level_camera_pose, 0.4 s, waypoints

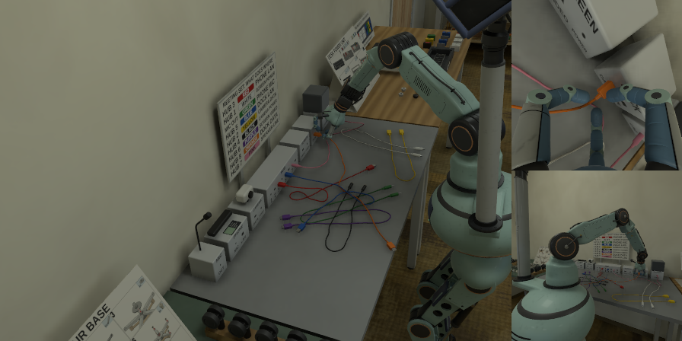R 181 1124 1939, -46 86 19, -1 -22 98, 26, tips 0 -20 133, 21 12 133, -17 10 133. Base. Camera 1977, -5 55 83, 100 9 0
R545781735454586519499478598026t500500500i500500500m500500500 B500500500

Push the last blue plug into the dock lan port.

R542775695459591501470485594026i498498500
